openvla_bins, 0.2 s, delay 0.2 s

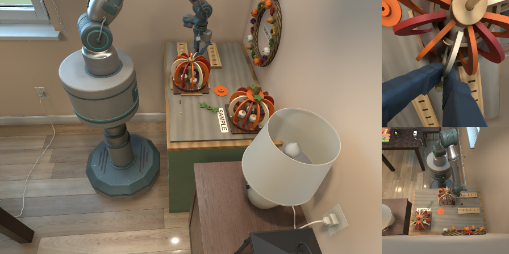R 37 -395 1348, -7 64 77, -90 -36 22, 5. Base. Camera 1755, 6 -63 -77

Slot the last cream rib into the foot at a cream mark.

128 128 128 128 128 128 44 128 128 128
